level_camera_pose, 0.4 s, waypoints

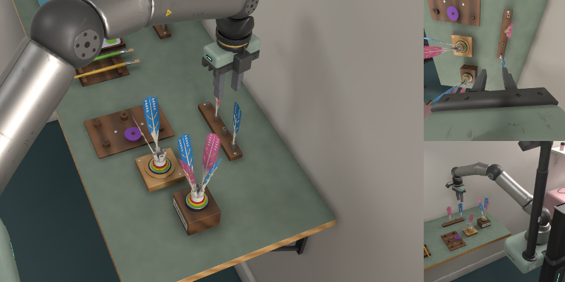R 77 835 860, -1 100 -4, 80 3 60, 35. Camera 1873, 4 76 65, 100 -5 0
R519709465499600496580503560035

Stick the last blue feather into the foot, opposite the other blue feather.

R526721466500600500591500542035
